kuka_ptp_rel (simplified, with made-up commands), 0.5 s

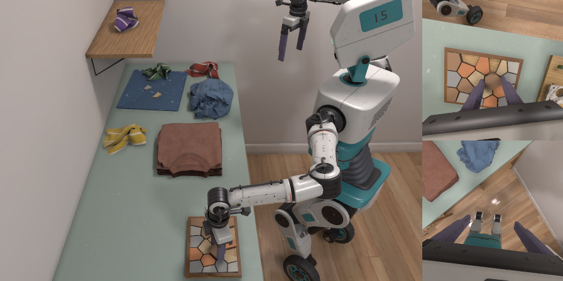R joints 153 8 -115 74 -29 100 -123, 369 -29 374, 0 0 -100, 0 -100 0, 128. L joints 69 126 -86 81 104 -79 -164, 90 728 41, 0 0 -100, -88 47 0, 48. Torso joints 269. Base. Camera -303 1173 1060, 51 -54 -67, -72 -69 0

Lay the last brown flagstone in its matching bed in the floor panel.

L: PTP_REL {A1 0.33, A2 -0.25, A3 -1.16, A4 0.19, A5 -0.11, A6 1.00, A7 0.20}
L: GRIP(38.1)
